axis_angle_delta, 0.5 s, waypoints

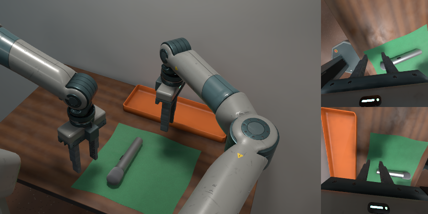R 719 -111 108, -1 -1 -100, -100 6 1, 34. L 508 63 74, 1 0 -100, 95 -32 1, 54. Camera -109 -301 909, 73 19 -66, 32 -94 8

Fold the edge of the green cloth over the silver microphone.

right position: 1.1 17.5 -3.6; rotation: 0.69 -0.72 0.06 0.3
left position: -2.1 2.0 -2.5; rotation: 0.01 0.05 1.00 15.3
